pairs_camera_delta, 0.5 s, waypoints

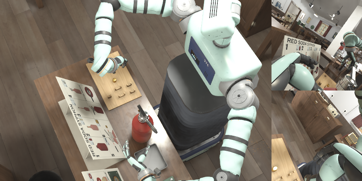R -82 -101 1595, -1 41 91, 68 -66 31, 36, tips 13 15 104, 18 64 106, 4 64 105. L 8 227 1451, 18 -82 55, 98 18 -6, 78, tips 12 6 104, 18 -85 105, 3 -84 106. Base. Camera 1677, 2 -40 -91

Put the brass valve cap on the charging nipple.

R: position x=-32 y=+2 z=+129 rotation rx=-0.1 ry=-3.1 rz=-6.3 grip=+1 thumb thumb_x=+0 thumb_y=-1 thumb_z=+0 index index_x=+0 index_y=+1 index_z=+0 middle middle_x=+0 middle_y=+1 middle_z=+0 | L: position x=+0 y=+0 z=+0 rotation rx=-0.3 ry=+0.0 rz=-0.3 grip=-1 thumb thumb_x=+0 thumb_y=+0 thumb_z=+0 index index_x=+0 index_y=+1 index_z=+0 middle middle_x=+0 middle_y=+0 middle_z=+0 | base forward=+0 left=+0 turn_left=+0.0
